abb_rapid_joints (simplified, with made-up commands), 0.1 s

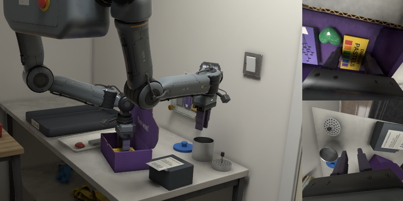R joints 16 -9 14 83 -45 -102 -62, 507 -203 183, 0 7 -100, -100 -9 0, 28. L joints 4 1 -22 73 -10 -76 2, 406 104 19, 0 0 -100, 49 87 0, 62. Torso joints 778. Base. Camera -784 -1025 654, 74 62 -25, 65 -76 5
T_ROB_R: MoveAbsJ [16.4,-8.8,14.0,83.4,-44.5,-101.7,-62.4], v10, fine, tool0;
T_ROB_R: g_MoveTo 28.5;
T_ROB_L: MoveAbsJ [3.9,1.1,-22.3,73.0,-9.9,-76.1,2.3], v10, fine, tool0;
T_ROB_L: g_MoveTo 61.7;
Set_torso [777.7];
Set_base [0.0,0.0,0.0];

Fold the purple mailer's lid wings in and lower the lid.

T_ROB_R: MoveAbsJ [16.4,-8.7,13.9,83.3,-44.6,-101.9,-62.4], v10, fine, tool0;
T_ROB_L: MoveAbsJ [3.4,1.2,-22.0,74.9,-10.1,-77.6,2.3], v80, fine, tool0;
T_ROB_L: g_MoveTo 69.7;
Set_base [-0.1,-0.2,0.0];
